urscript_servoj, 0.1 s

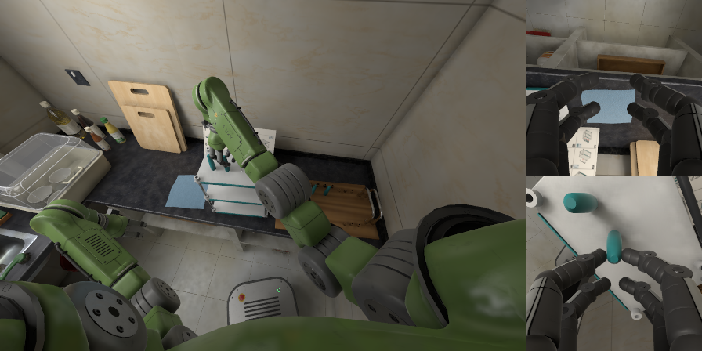R joints -28 28 71 12 121 147 -162, 556 55 396, 0 0 -100, 66 -75 0, 14, tips 18 -15 146, 18 15 147, -18 13 146, -18 -12 146. L joints 44 -27 71 70 142 134 -15, 398 434 247, 22 -6 -97, 26 96 0, 32, tips 18 24 146, 18 -24 147, -18 -24 146, -18 24 146. Torso joints 843. Base. Camera 106 -10 902, 57 -9 -81, -16 -99 0
servoj([-0.4876, 0.4939, 1.2469, 0.2177, 2.1105, 2.5582, -2.8289]) # right
rq_move(227) # right
set_thumb([0.018, -0.015, 0.146]) # right
set_index([0.018, 0.015, 0.147]) # right
set_middle([-0.018, 0.013, 0.146]) # right
set_ring([-0.018, -0.012, 0.146]) # right
servoj([0.7634, -0.4725, 1.2352, 1.2174, 2.4701, 2.3469, -0.2634]) # left
rq_move(190) # left
set_thumb([0.018, 0.024, 0.146]) # left
set_index([0.018, -0.024, 0.147]) # left
set_middle([-0.018, -0.024, 0.146]) # left
set_ring([-0.018, 0.024, 0.146]) # left
set_torso([0.843])
set_base([0.000, 0.000, 0.0000])

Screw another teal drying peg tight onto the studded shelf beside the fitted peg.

servoj([-0.4961, 0.4935, 1.2140, 0.2697, 2.0715, 2.6057, -2.6254]) # right
rq_move(255) # right
set_thumb([0.018, -0.003, 0.141]) # right
set_index([0.018, -0.003, 0.139]) # right
set_middle([-0.018, -0.003, 0.139]) # right
set_ring([-0.018, 0.004, 0.139]) # right
set_ring([-0.018, 0.023, 0.146]) # left
set_base([0.000, 0.000, -0.0002])
